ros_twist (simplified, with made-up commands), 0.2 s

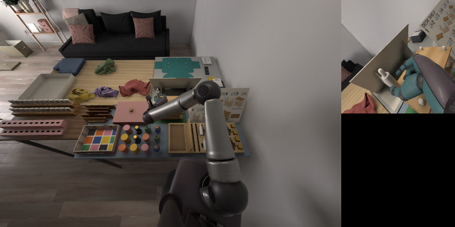R 486 470 235, 67 62 -41, 68 -73 0, 18, tips 15 24 124, 15 70 126, 6 43 74, -10 40 66, -21 39 59. Camera 6 182 868, 50 20 -84, 38 -92 0

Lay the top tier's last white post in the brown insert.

twist: {linear: {x: 0.039, y: 0.038, z: -0.022}, angular: {x: 0.00, y: 0.00, z: 0.00}}
gripper: {position: 0.022}
thumb: {thumb_x: 0.000, thumb_y: 0.000, thumb_z: 0.000}
index: {index_x: 0.000, index_y: 0.000, index_z: 0.000}
middle: {middle_x: 0.000, middle_y: 0.000, middle_z: 0.000}
ring: {ring_x: 0.000, ring_y: 0.000, ring_z: 0.000}
little: {little_x: 0.000, little_y: 0.000, little_z: 0.000}
